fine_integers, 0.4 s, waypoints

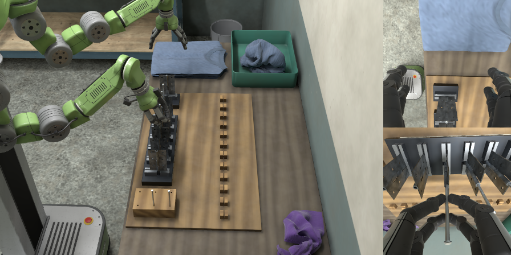R 569 5 205, 42 3 -91, -1 100 3, 1, tips 18 -8 147, 18 8 147, -18 5 147, -18 -7 146. L 550 479 217, 0 7 -100, 100 0 0, 126, tips 19 74 146, 18 -74 147, -18 -74 146, -18 74 147. Base. Camera 751 -1300 1369, -4 73 -68, 100 5 -2
56917,546,20463,-1,27041,398,66,1845,-833,14704,1842,833,14677,-1842,542,14659,-1842,-709,14644,54950,47855,21749,-21827,-21890,-746,12610,1868,7406,14609,1842,-7405,14658,-1842,-7412,14649,-1842,7404,14683,0,0,0

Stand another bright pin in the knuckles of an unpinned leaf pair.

56942,532,18712,-13,27035,406,40,1845,-368,14505,1842,108,14358,-1842,3,14446,-1842,-219,14451,54935,47855,21744,-21827,-21892,-762,12610,1867,7423,14602,1842,-7351,14641,-1842,-7414,14625,-1842,7404,14649,-22,-10,-1
